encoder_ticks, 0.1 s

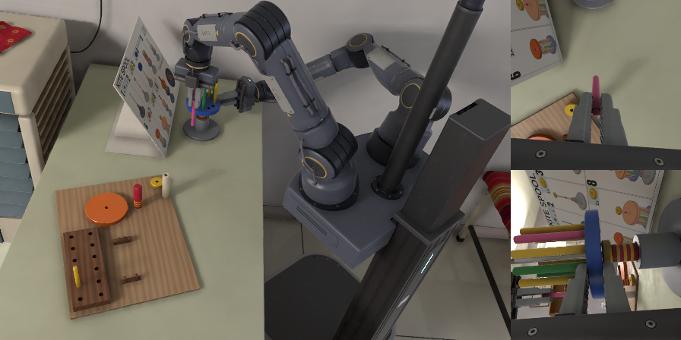R joints 21 91 37 71 52 43 -57, 577 110 110, 19 98 0, 0 0 -100, 14. L joints 12 27 10 94 -29 61 -45, 482 285 231, 1 1 -100, -83 -56 -1, 8. Torso joints 562. Base. Camera -441 1001 1100, 49 -54 -69, -64 -75 14
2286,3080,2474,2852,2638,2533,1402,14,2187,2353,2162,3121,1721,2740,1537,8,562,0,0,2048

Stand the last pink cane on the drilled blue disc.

2287,3081,2475,2851,2638,2534,1402,0,2121,2410,2186,3054,1710,2784,1542,0,562,0,0,2048
